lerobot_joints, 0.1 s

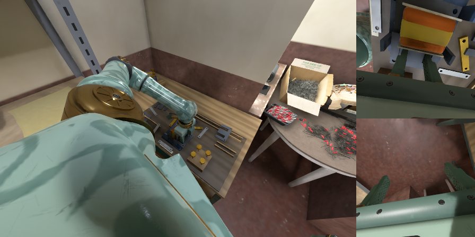R joints 66 47 -77 122 108 -114 110, 371 -187 976, 0 -1 -100, 0 100 -1, 110. L joints 55 79 -89 121 83 -74 0, 302 369 874, 0 0 -100, 94 35 0, 31. Torso joints 401. Base. Head 60 48. Camera 86 68 1437, 34 58 -74, 86 -51 0
{"right_j1.pos": 66.3, "right_j2.pos": 47.4, "right_j3.pos": -76.8, "right_j4.pos": 122.3, "right_j5.pos": 107.6, "right_j6.pos": -114.4, "right_j7.pos": 109.9, "right_grip.pos": 100, "left_j1.pos": 55.2, "left_j2.pos": 78.5, "left_j3.pos": -89.0, "left_j4.pos": 121.0, "left_j5.pos": 82.7, "left_j6.pos": -74.3, "left_j7.pos": 0.5, "left_grip.pos": 29, "t1.pos": 401.4, "forward.pos": 0.0, "left.pos": 0.0, "turn_left.pos": 0.0, "pan.pos": 59.6, "tilt.pos": 47.8}

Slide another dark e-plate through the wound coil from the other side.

{"right_j1.pos": 66.3, "right_j2.pos": 47.4, "right_j3.pos": -76.8, "right_j4.pos": 122.3, "right_j5.pos": 107.6, "right_j6.pos": -114.4, "right_j7.pos": 109.9, "right_grip.pos": 100, "left_j1.pos": 55.0, "left_j2.pos": 79.5, "left_j3.pos": -88.9, "left_j4.pos": 121.1, "left_j5.pos": 82.7, "left_j6.pos": -73.7, "left_j7.pos": -0.5, "left_grip.pos": 0, "t1.pos": 401.5, "forward.pos": 0.0, "left.pos": 0.0, "turn_left.pos": 0.0, "pan.pos": 59.5, "tilt.pos": 47.8}
